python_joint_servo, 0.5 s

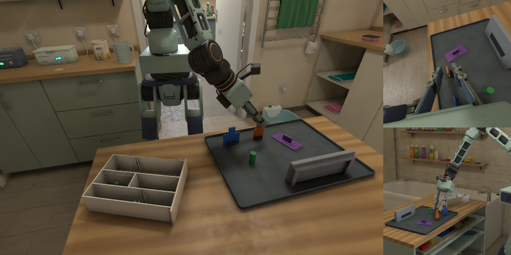R joints -7 48 18 107 51 35 49, 425 341 888, -16 62 -77, 97 26 0, 30. Torso joints 399. Base. Camera 984 144 1232, -83 -3 -55, -1 100 -5
arm.servo_j([-0.118, 0.831, 0.309, 1.869, 0.896, 0.614, 0.852])
arm.gripper.move(0.030)
torso.move(0.399)
base.move(0.000, 0.000, 0.000)

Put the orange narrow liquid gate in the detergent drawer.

arm.servo_j([-0.114, 0.859, 0.321, 1.869, 0.913, 0.584, 0.824])
